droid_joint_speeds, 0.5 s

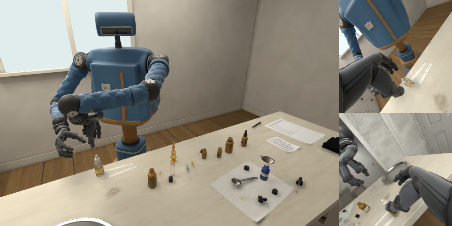R joints 21 36 -50 107 -135 16 -108, 457 -18 1046, 1 95 -30, 100 0 0, 65, tips 17 6 123, 27 87 125, 6 88 125, -16 88 121. L joints 81 17 -77 58 111 -108 -110, 489 119 1122, 0 0 -100, 92 39 0, 50, tips 17 -13 123, 27 -80 125, 6 -80 124, -13 -40 66. Torso joints 512. Camera 1040 618 1537, -87 -27 -40, -29 96 -1

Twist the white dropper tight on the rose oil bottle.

done
